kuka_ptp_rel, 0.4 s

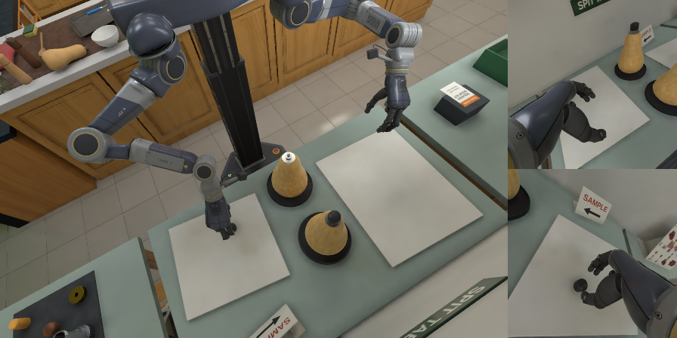R joints 62 77 -122 108 24 -61 94, 461 -269 71, 0 0 -100, 94 -34 0, 44, tips 15 17 124, 24 76 126, 6 77 125, -10 40 66, -22 39 59. L joints 91 70 -85 104 90 -61 5, 440 307 218, -7 -35 -93, -98 18 0, 70, tips 15 -5 124, 24 -89 125, 6 -89 125, -10 -40 66, -21 -39 60. Torso joints 635. Base. Camera 757 -198 866, -48 11 -87, 45 88 -14

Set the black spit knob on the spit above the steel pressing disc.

R: PTP_REL {A1 -0.70, A2 -4.81, A3 -3.04, A4 -4.76, A5 -5.07, A6 1.94, A7 2.02}
R: GRIP(30.8)
R: SET_thumb({thumb_x 0.1, thumb_y 3.1, thumb_z 0.0})
R: SET_index({index_x 0.0, index_y -6.6, index_z -0.1})
R: SET_middle({middle_x 0.0, middle_y -6.2, middle_z -0.1})
R: SET_little({little_x 1.1, little_y -0.2, little_z 0.0})
L: PTP_REL {A1 0.02, A2 -0.05, A3 -0.06, A4 -0.02, A5 -0.04, A6 0.04, A7 -0.05}
L: GRIP(69.6)
